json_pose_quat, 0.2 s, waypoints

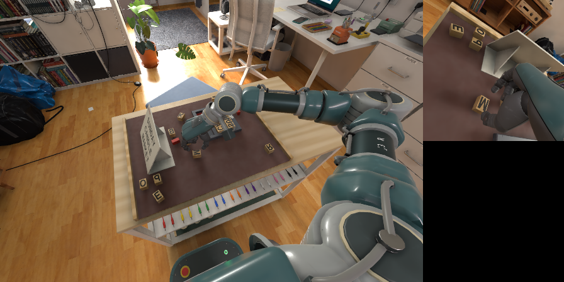R 441 -95 63, 0 0 -100, 23 97 0, 23, tips 15 20 124, 15 74 125, 7 43 74, -10 40 66, -21 39 59. Base. Camera 121 -30 550, 55 -21 -81, -36 -93 0
{"arm": {"position": [0.441, -0.095, 0.063], "rotation": [0.001, 0.116, 0.993, 0.002], "gripper": 0.023, "thumb": [0.015, 0.020, 0.124], "index": [0.015, 0.074, 0.125], "middle": [0.007, 0.043, 0.074], "ring": [-0.010, 0.040, 0.066], "little": [-0.021, 0.039, 0.059]}, "base": [0.000, 0.000, 0.000]}

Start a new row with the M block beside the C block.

{"arm": {"position": [0.440, -0.095, 0.054], "rotation": [0.000, 0.111, 0.994, 0.002], "gripper": 0.024, "middle": [0.007, 0.044, 0.074], "little": [-0.022, 0.039, 0.059]}}
